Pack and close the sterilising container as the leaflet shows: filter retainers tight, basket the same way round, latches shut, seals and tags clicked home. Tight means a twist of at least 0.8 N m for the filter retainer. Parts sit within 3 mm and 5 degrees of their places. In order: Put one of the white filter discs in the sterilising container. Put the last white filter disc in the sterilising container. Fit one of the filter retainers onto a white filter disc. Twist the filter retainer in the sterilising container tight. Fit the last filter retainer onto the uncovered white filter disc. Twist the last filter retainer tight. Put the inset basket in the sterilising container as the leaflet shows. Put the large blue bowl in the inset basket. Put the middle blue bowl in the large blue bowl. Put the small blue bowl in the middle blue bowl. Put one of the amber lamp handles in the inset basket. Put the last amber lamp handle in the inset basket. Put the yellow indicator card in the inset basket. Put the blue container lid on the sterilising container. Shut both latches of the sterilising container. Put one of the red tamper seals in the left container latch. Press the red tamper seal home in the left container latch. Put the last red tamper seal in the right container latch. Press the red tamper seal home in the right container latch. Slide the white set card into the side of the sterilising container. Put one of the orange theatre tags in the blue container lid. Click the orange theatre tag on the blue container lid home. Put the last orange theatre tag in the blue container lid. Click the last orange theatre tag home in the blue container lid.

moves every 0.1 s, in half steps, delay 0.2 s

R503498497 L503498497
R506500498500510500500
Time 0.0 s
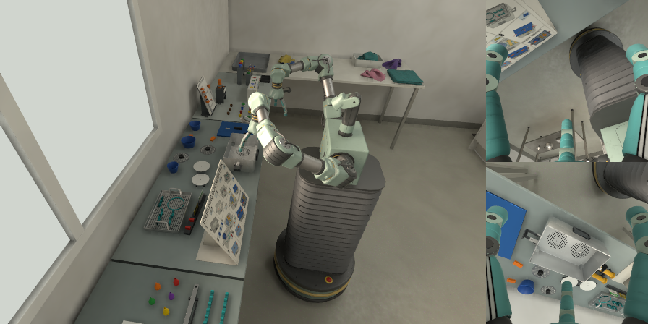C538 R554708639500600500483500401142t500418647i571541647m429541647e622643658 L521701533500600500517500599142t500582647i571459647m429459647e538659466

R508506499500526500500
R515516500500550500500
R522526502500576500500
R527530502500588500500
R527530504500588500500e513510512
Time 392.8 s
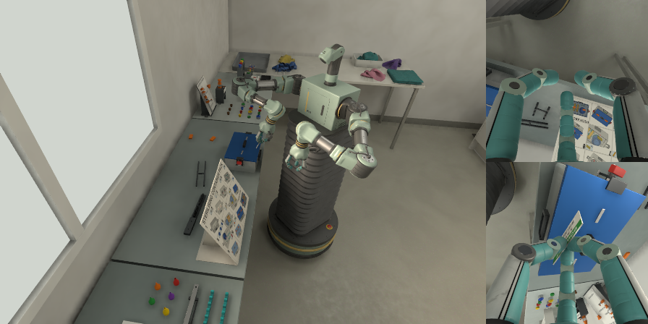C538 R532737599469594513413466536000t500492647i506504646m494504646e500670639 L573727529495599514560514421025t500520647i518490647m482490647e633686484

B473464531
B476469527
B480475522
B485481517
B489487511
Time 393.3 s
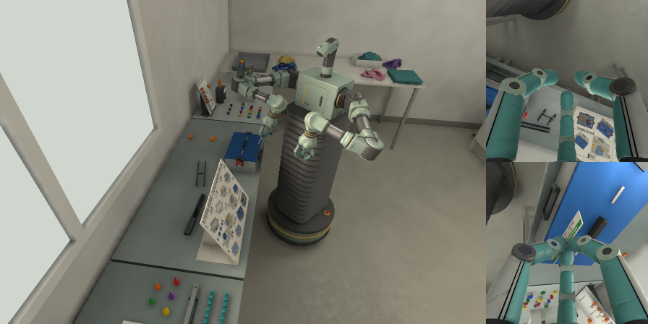C538 R536737614468594509409467524000t500492647i506504646m494504646e499670649 L586727550494599513570513430025t500520647i518490647m482490647e651686513

B494493506
Ri494490494m506490494
hold
hold
hold
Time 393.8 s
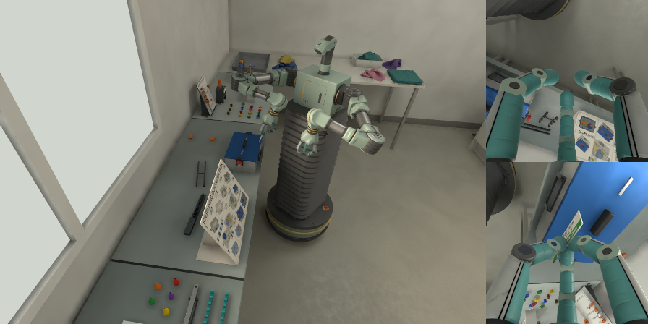C538 R536737619467594507408467521000t500491647i507504646m494504646e499670653 L589727556493599512573513432025t500520647i518490647m482490647e656686522

hold
hold
hold
hold
hold
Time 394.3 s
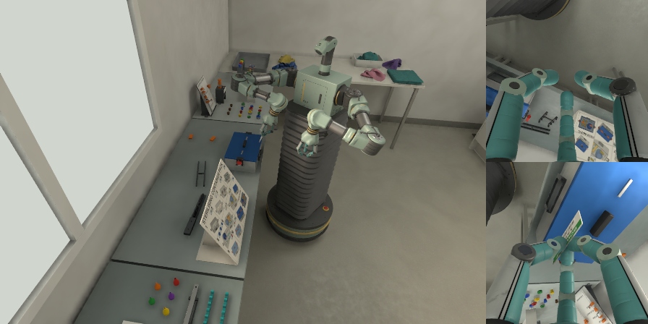C538 R537737618467594507408466521000t500491647i507504646m494504646e499670652 L589727556493599513572514432025t500520647i518490647m482490647e656686522

R510502485
R515510472500498500500
R517538470t500514492m506490495
R511568479499496502500
R508576491
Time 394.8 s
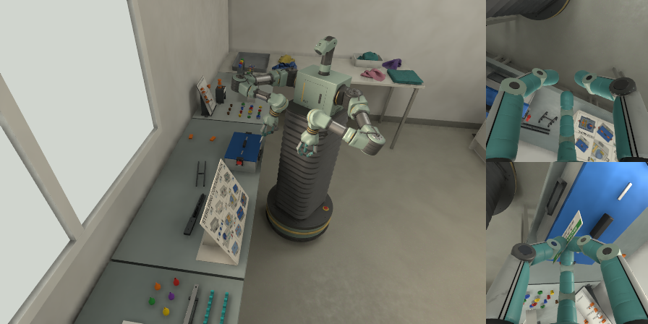C538 R538737616467594507408466521000t500491647i507504646m494504646e500670650 L589727556493599513573514432025t500520647i518490647m482490647e656686522

R504564498
R501536503500498500500
R500516504
R501502503
hold
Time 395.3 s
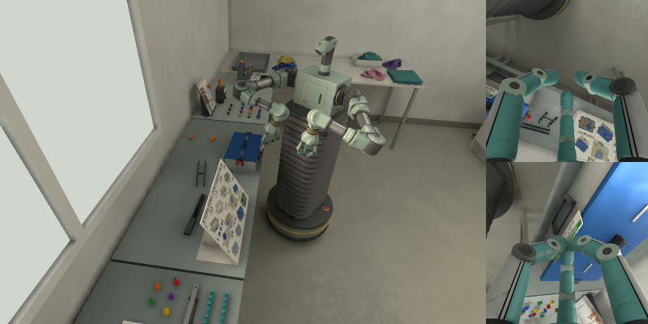C538 R539751613466594507408466519000t500492647i507504646m494504646e502679646 L589727555493599513572514432025t500520647i518490647m482490647e656686522

hold
R500508504507502497500
R499520509513504494500
R498528511516506494500
R496530510516506494500
R496528507512504496500
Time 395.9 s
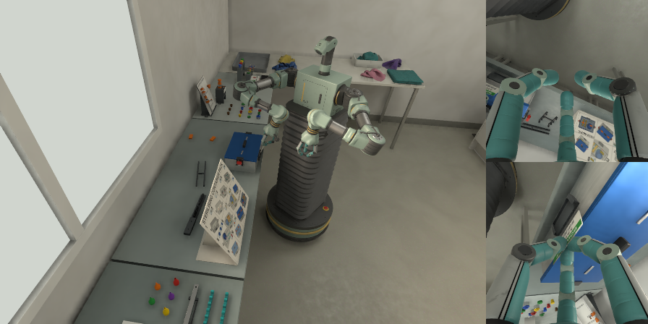C538 R539753613468594510408467518000t500492647i507504646m494504646e502680646 L589727555493599513572514432025t500520647i518490647m482490647e656686522

R497526505
R498518503e500522504
R496510502
R495504504
R493500503
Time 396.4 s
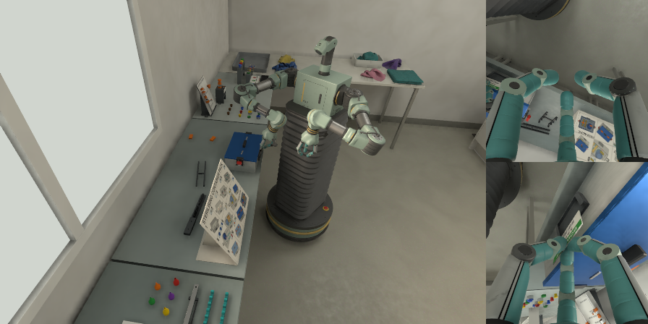C538 R538759614471594519407468518000t500492647i507504646m494504646e503685645 L589727555493599513572514432025t500520647i518490647m482490647e656686522

R494498498
R495498492
R496498488i494491495
R497498486
R498498492497500501500
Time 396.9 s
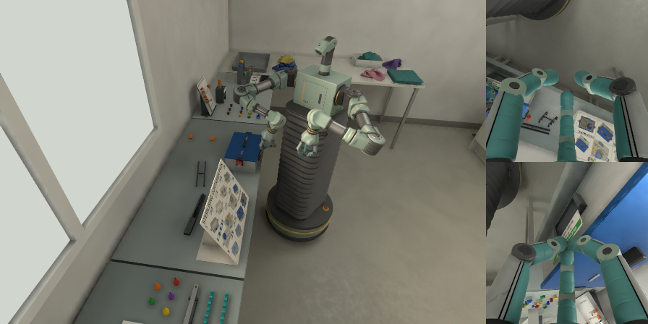C538 R537760614471594519407468518000t500491647i507504646m494504646e503686646 L589727556493599513572514432025t500520647i518490647m482490647e656686522

R499498497494498501500
R500500507489496502500
R500502512486494503500
R499506513483494504500
R500506514482494503500e488498523
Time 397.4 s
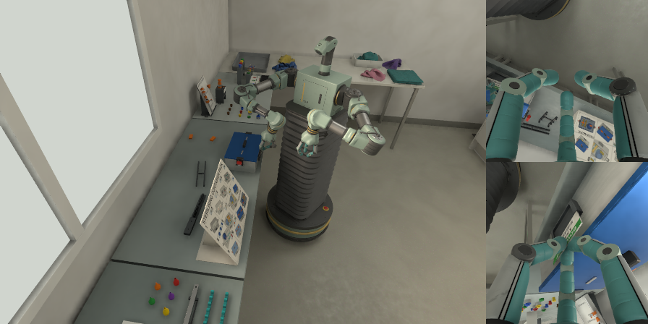C538 R537760612470594516407468518000t500492647i507504646m494504646e503686646 L589727555493599513572514432025t500520647i518490647m482490647e656686522

R501506513485496502500e493496515
R502506511e496492507
hold
R502500504499498502500
hold
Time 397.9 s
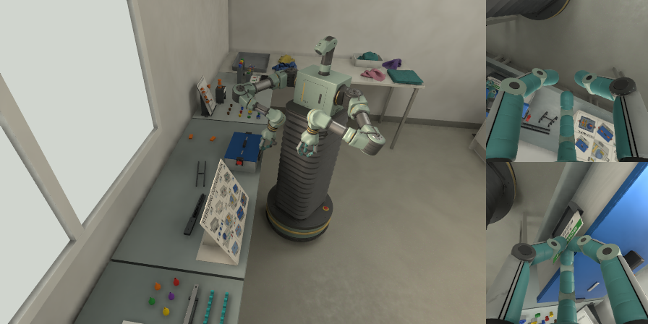C538 R537762614468595504407468518000t500492646i507504646m494504646e501685650 L589727556493599513572514432025t500520647i518490647m482490647e656686522

hold
R500500504
Rt500511494i495494497m505493496
R502500504t500504498i498498499m502497499
R503498502502502501500t500499500i501500500m499500500
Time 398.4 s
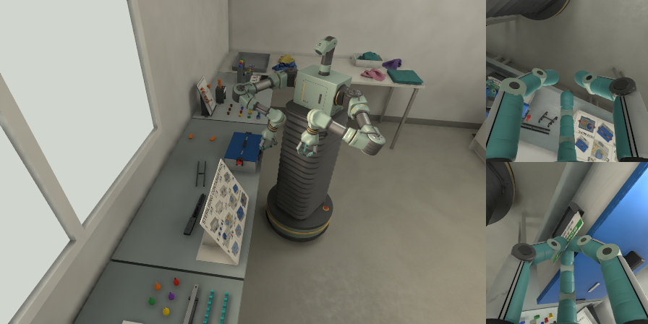C538 R537762614468595503407468518000t500492646i507504646m494504646e501685649 L589727555493599513572514432025t500520647i518490647m482490647e656686522

R504498500503502502500t500498500i502501500m498501500
R504496500505502503500t500497500i503501500m497501500
R507496500t500496500i504501500m496501500
R507494500502500504500t500493500i508503500m491503500
R507494500503500507500i509503500m491503500
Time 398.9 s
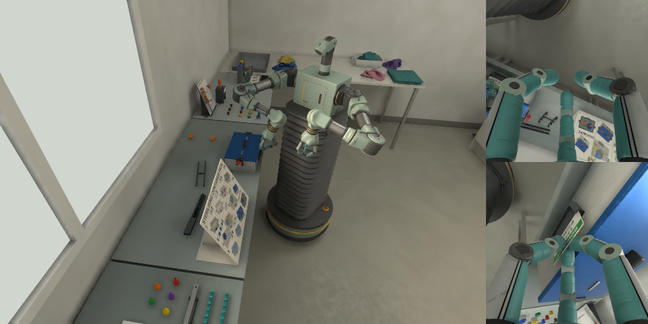C538 R537762614466594506408466518005t500489647i509506646m492506647e502685648 L589727556493599513572514432025t500520647i518490647m482490647e656686522

R504492500502500508500i509503500m491503500
R502490501502500511500m494502500
R502490501502500511500i503501500m499500500e515480472
R501490503502500511500i499499500m502499500e515476472
R499490502501500513500i497499500m503499500e517472470
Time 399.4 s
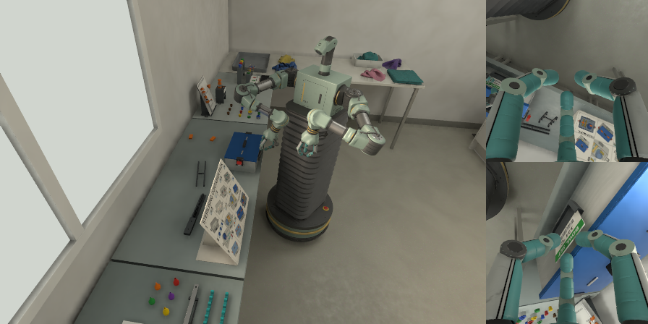C538 R538760613461592507410461517024t500483647i519510646m481510647e504683643 L589727556493599513572514432025t500520647i518490647m482490647e656686522

R495490504501500510500
R490490505502500508500
R484492506
R481492507
R490484505499500494500
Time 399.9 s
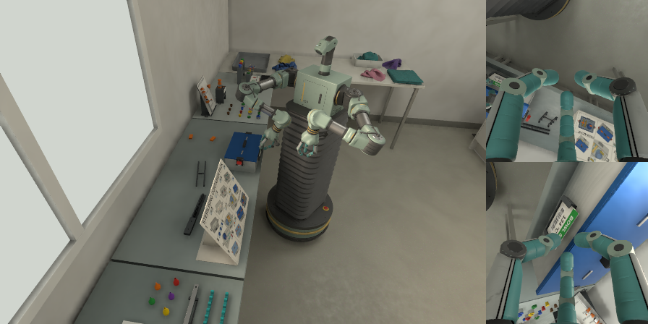C538 R537759613454589509413454517020t500482647i516509646m484509647e507678638 L590727555493599513572514432025t500520647i518490647m482490647e656686522

R503472502496500488500
R514466500495500485500
R519468500495500485500
R514478500498500489500
hold
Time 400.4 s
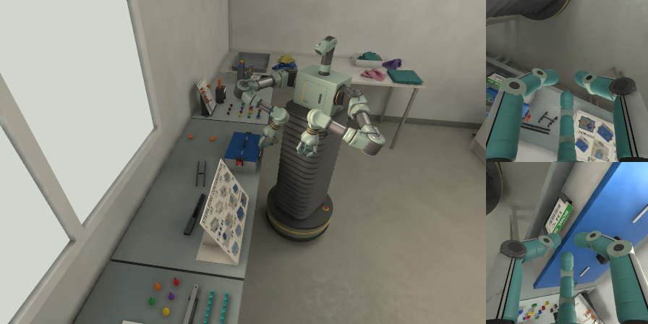C538 R537754613460591507410459517020t500482647i516509646m484509646e505675642 L589727556493599513572514432025t500520647i518490647m482490647e656686522

hold
hold
Rt500496499i497498500m503498500
hold
Rt500496499
Rt500494500i497498500m503498500
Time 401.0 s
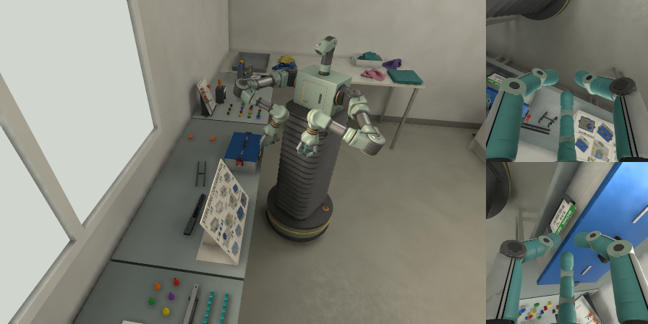C538 R538753613463593507409463517020t500482646i516509646m485509647e503675643 L589727555493599513572514432025t500520647i518490647m482490647e656686522

Rt500493500i497498500m503498500
Rt500493501i497498500
Rt500492501
Rt500492501m501500500
Rt500492500
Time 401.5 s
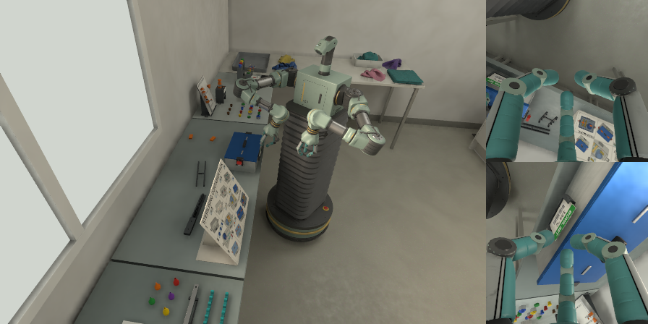C538 R538753613463593507409463518019t500473646i511506646m489506647e503675644 L589727555493599513572514432025t500520647i518490647m482490647e656686522

Rt500492500
Rt500492500
Rt500494500
hold
R498496506
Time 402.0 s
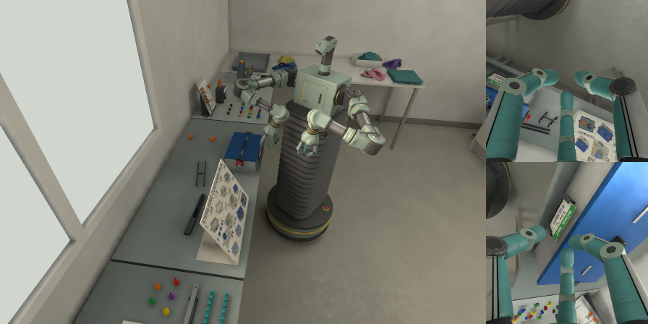C538 R538753613463593507409463517026t500461647i510506646m490506647e503675643 L589727555493599513572514432025t500520647i518490647m482490647e656686522

R488492523499502497500
R474488545
R453480577497504493500
R438476601496506491500
R424472615496506488500
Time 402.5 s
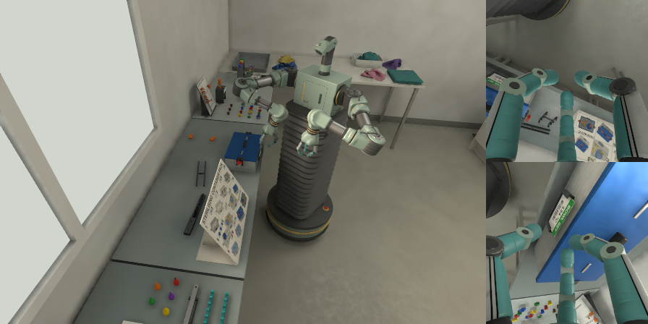C538 R536752616464593507409464518028t500457647i510506646m490506647e501674647 L590727555493599513572514432025t500520647i518490647m482490647e656686522

R416474617496506488500
R409476613496506488500
R405480608496508488500
R398486601496508488500
R392490595496508488500
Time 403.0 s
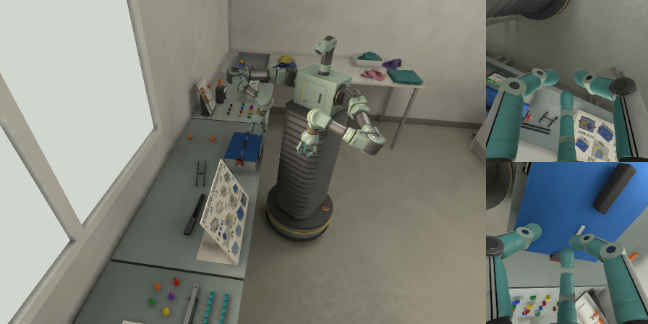C538 R520747639472596505407472523028t500457647i510506646m490506647e491669685 L589727556493599513572514432025t500520647i518490647m482490647e656686522

R385498588496508488500
R380504580496508488500
R377518571496508488500
R375528563498506489500
R376542554498506489500
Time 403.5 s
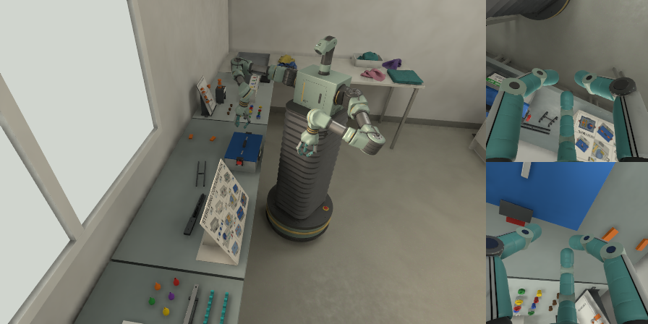C538 R496746659483598503406482529028t500457647i510506646m490506647e498670724 L589727556493599513572514432025t500520647i518490647m482490647e656686522

R377552545498506489500
R380564535498508489500
R383572528498508489500
R389572522496506491500
R401566518496506491500
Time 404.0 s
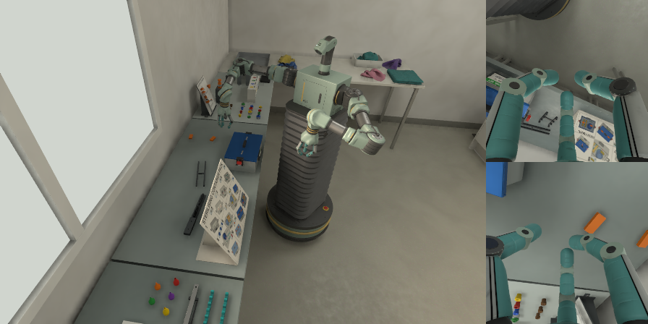C538 R469756670493600502406493535028t500457647i510506646m490506647e501674730 L589727556493599513573513432025t500520647i518490647m482490647e656686522

R422552515
R447536509499504497500
R472518506
R489504502500502500500
hold
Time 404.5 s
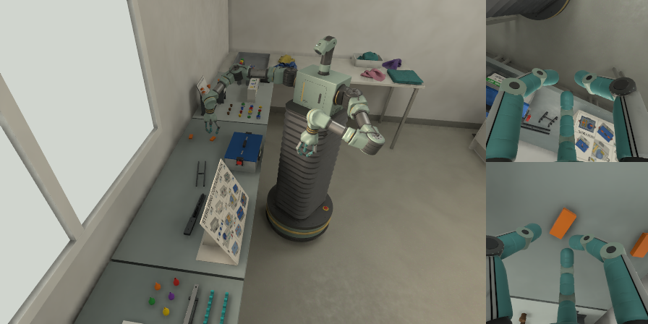C538 R449770674500600500408500538028t500457647i510506646m490506647e496680718 L589727556493599513572513432025t500520647i518490647m482490647e656686522

hold
hold
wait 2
R506496499
hold
hold
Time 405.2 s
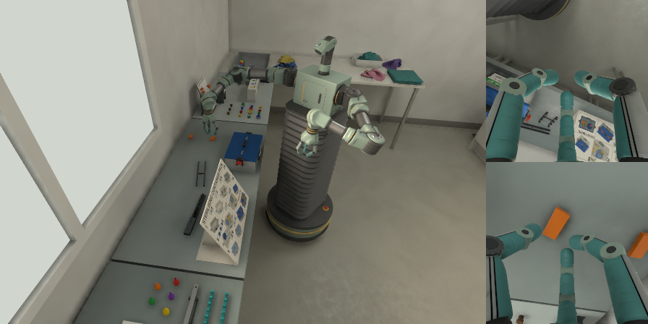C538 R447771674500600500408500539028t500457647i510506646m490506647e495681716 L589727556493599513573513432025t500520647i518490647m482490647e656686522

hold
R506516502500502500500
R508534503
R510546504500504500500
R508544503
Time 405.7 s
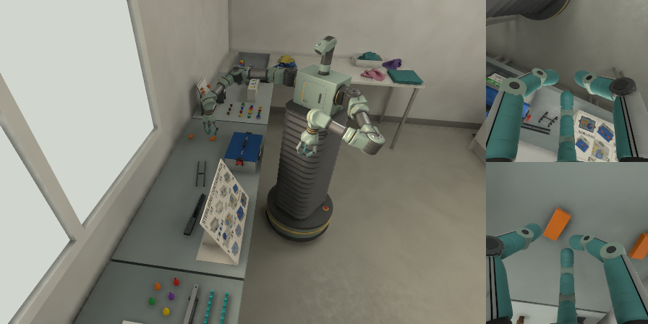C538 R448773674500600500408500540028t500457647i510506646m490506647e495681716 L589727556493599513572513432025t500520647i518490647m482490647e656686522

R506540502
R504534500
R503522499
R503508499
hold
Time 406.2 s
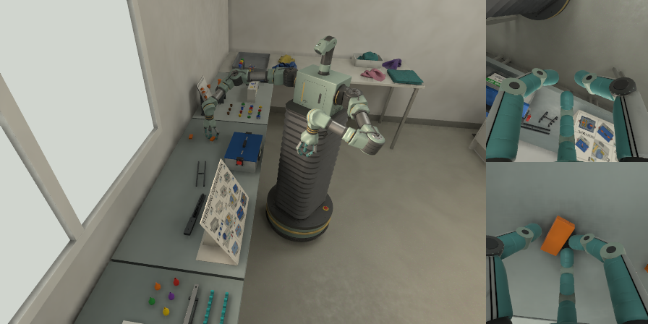C538 R448782674500600500409500541028t500457647i510506646m490506647e495686714 L589727556493599513573513432025t500520647i518490647m482490647e656686522

hold
Rt500507501m499500500
Rm499500501
Rt500507501m498500501
Rt500507501m499500501
Rt500507501
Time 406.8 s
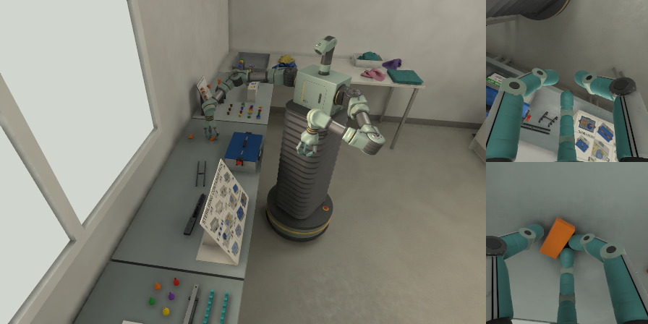C538 R449783674500600500409500541026t500461647i510506646m490506646e495687713 L589727556493599513573513432025t500520647i518490647m482490647e656686522

Rt500507500m501500499
Rt500508499m501500499
hold
hold
R501484503i500500501m501498500
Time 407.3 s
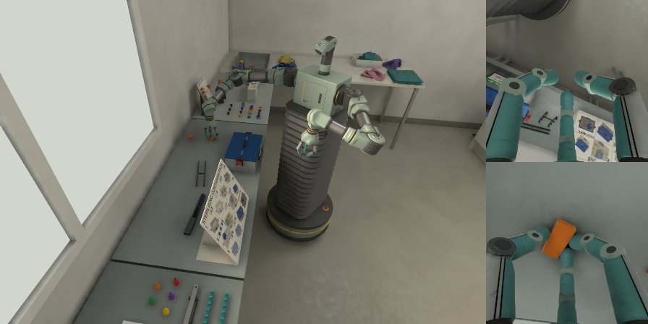C538 R449783674501600500409501541021t500468648i510506646m490506647e495687713 L589727556493599513573514432025t500520647i518490647m482490647e656686522

R501464503i499499501m502497499
R502440501t500504500i499498501m502496499
R503424502t500505499i499496499m502495498
R504426500t500506499m502494498
R504436500
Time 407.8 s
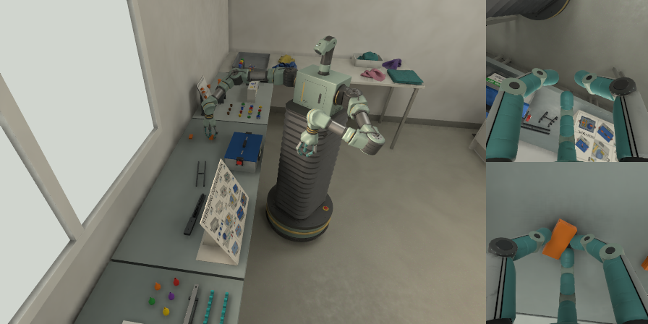C538 R448778674500600500409500541021t500470648i510507648m490507647e495685715 L589727556493599513573513432025t500520647i518490647m482490647e656686522

R504460500
R503478499
hold
hold
hold
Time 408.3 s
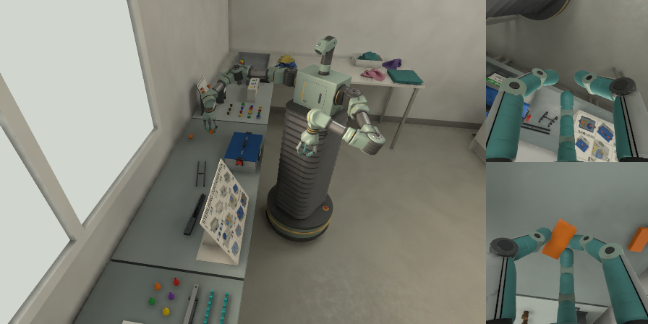C538 R448767674500600500409500541020t500470649i510506647m490506647e496679719 L589727556493599513573513432025t500520647i518490647m482490647e656686522

R519478493500498500500
R538458481500494500500
R562430466500492500500
R581414454500488500500
R596410445500488500500e508460517
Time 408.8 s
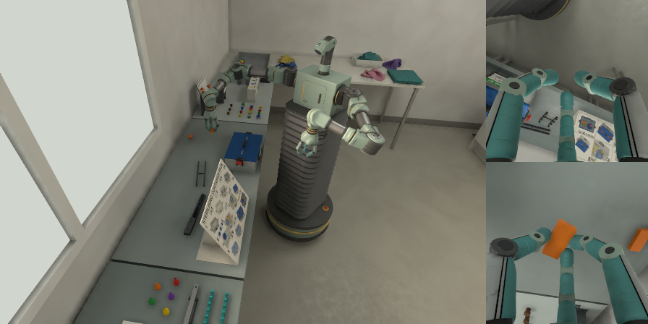C538 R452763672500600500408500539020t500470649i510506647m490506647e496678720 L589727556493599513572513432025t500520647i518490647m482490647e656686522

R608418438500486500500e502466504
R617440435500486500500e498470492
R625462430500486500500e492482476
R629482428500486500500
R629490428500488500500
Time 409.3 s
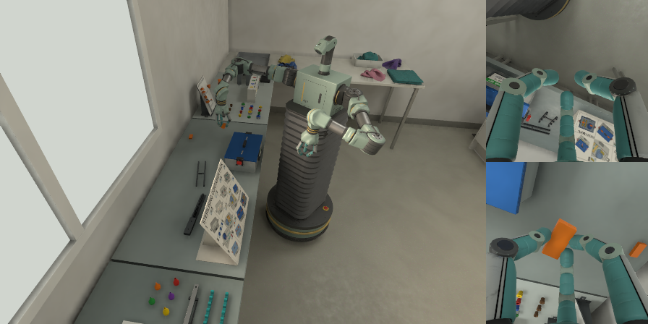C538 R473747660500600500405500530020t500470649i510506647m490506647e498670724 L589727556493599513573513432025t500520647i518490647m482490647e656686522

R625494430501488498500
R615496435499488497500
R592498449499490497500
R566498464498494499500
R538498481
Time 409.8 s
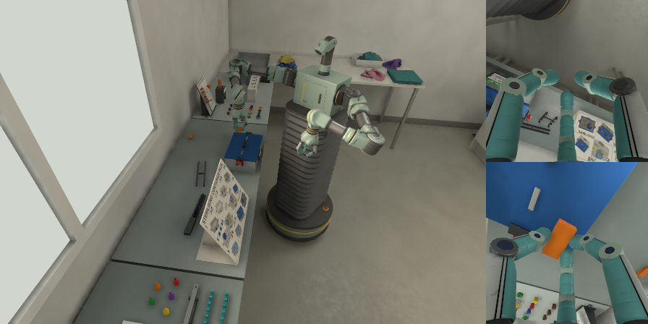C538 R500745644500600500402500521020t500470649i510506647m490506647e494669714 L589727556493599513573513432025t500520647i518490647m482490647e656686522

R519498493
hold
hold
hold
hold
hold
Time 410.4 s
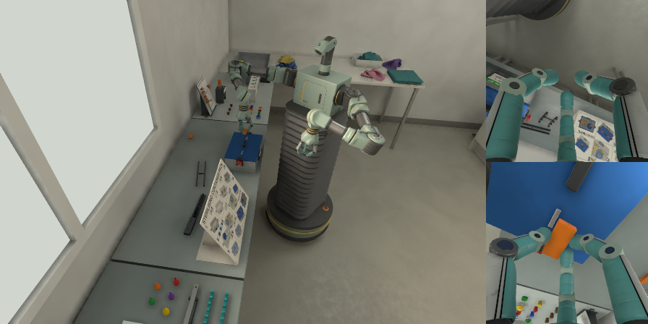C538 R506746641500600500402500519020t500470649i510506647m490506647e493669708 L589727556493599513572514432025t500520647i518490647m482490647e656686522

R502498501
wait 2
R508516498498500499500
R515534495497500498500
R518544495497500498500
R518542495497500498500
R511532498
R508522498
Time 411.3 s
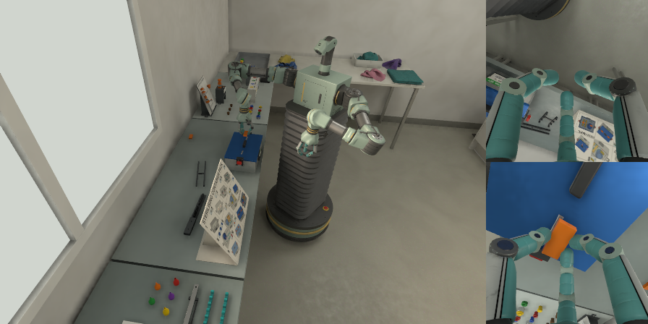C538 R508750640501600498402501519020t500470649i510506647m490506647e493672707 L589727556493599513573514432025t500520647i518490647m482490647e656686522

R504516500
R504514500
hold
R502504501
Ri501500500m500501500
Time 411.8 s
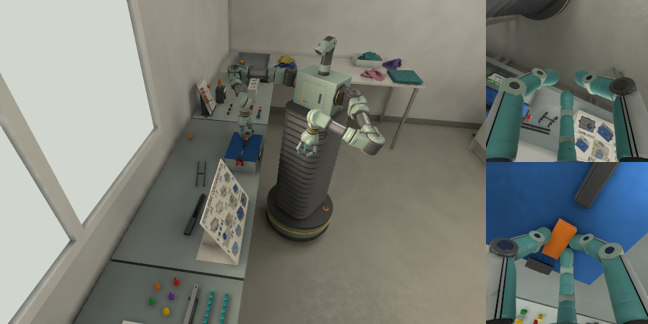C538 R509756639502600497402502519020t500470649i510506647m490506647e492675706 L589727556493599513572514432025t500520647i518490647m482490647e656686522

L502498501
Ri502500499
R501502503i502498499m500499500
R501498503m500497499
R501494503i502496500m499495499
hold
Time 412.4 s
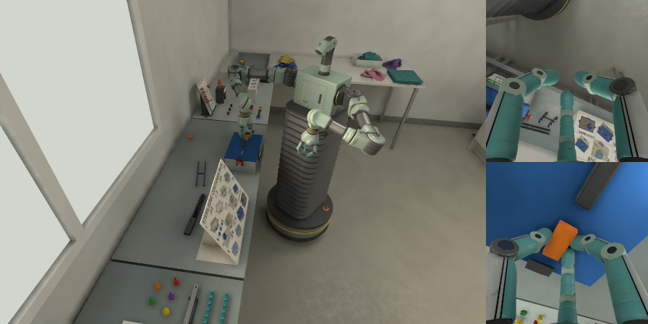C538 R509757639502600497402502519020t500471649i510507646m490508647e492675706 L589727556493599513572514432025t500520647i518490647m482490647e656686522

R502494501
hold
R503496499
R503500499
R502502501
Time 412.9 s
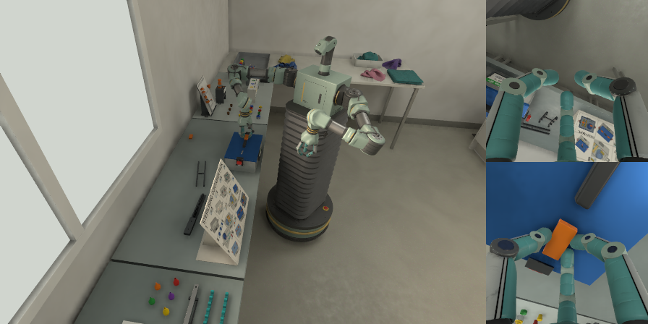C538 R509756639502600498402502519020t500470649i511506646m490507646e492675706 L589727556493599513572514432025t500520647i518490647m482490647e656686522

R502504501
R502504501
hold
Ri499499501m500499501
Ri497498501m500498501
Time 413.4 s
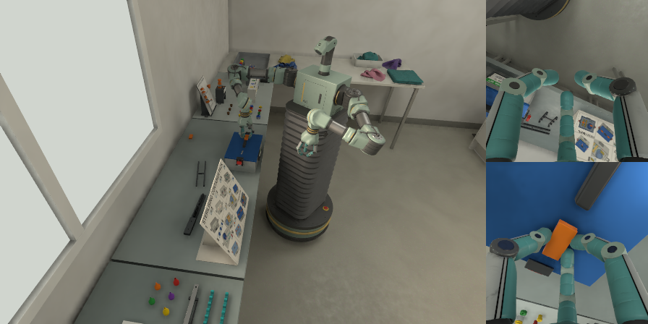C538 R509757639502600497402502519020t500470649i511506646m490507646e492675706 L589727556493599513572514432025t500520647i518490647m482490647e656686522

Ri497498500
Ri497496499m500495499
Ri498494498m501494498
R500502504i500493498m500493498
R498502503
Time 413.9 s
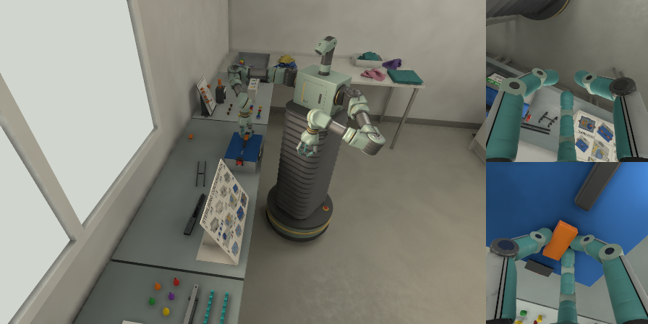C538 R509757639502600497402502519020t500471649i509507647m490507648e492675706 L589727556493599513573514432025t500520647i518490647m482490647e656686522

R499502502
R501502498
hold
R504502498
R506500499
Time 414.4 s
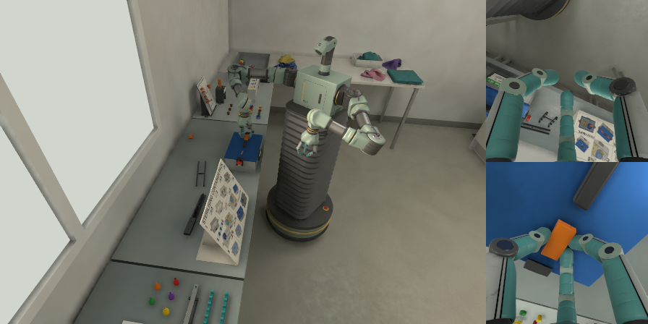C538 R509757639502600497402502519019t500469649i509505647m490505647e492675706 L589727556493599513572514432025t500520647i518490647m482490647e656686522

R507500500
R508502503
R507498504
R506498506i502501500m501502499
R505498508i502502500m502502499
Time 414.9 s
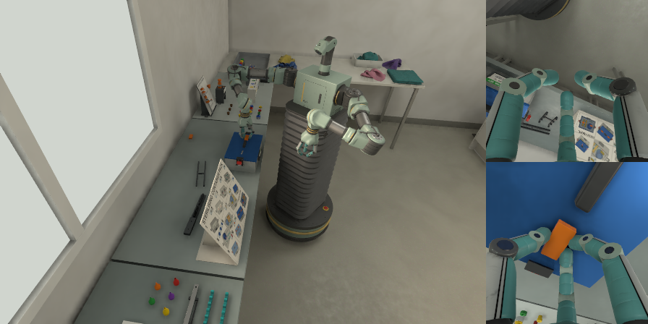C538 R509757639502600498402502519019t500469649i509505647m489505647e492675705 L589727556493599513573513432025t500520647i518490647m482490647e656686522

R500498507i503502500m502503499
R498498506m501500500
R495498504t500506499i501498500m500497500
R494498501i499496499m498494500
hold
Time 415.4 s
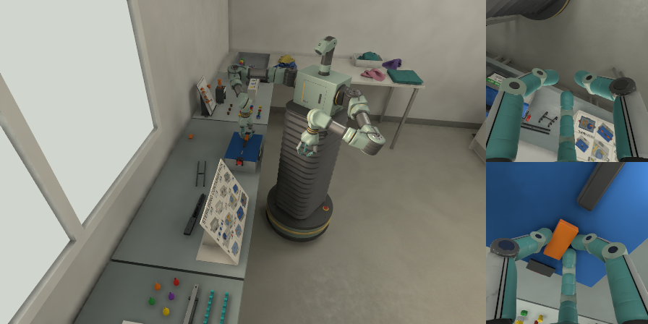C538 R510757640502600498402502519021t500471649i512508647m491509646e492676706 L589727556493599513572514432025t500520647i518490647m482490647e656686522

R496498500i498498500m499498500
R498500499i497498500m499498500
R501500498i497498500
Ri497497499
Rm500497499
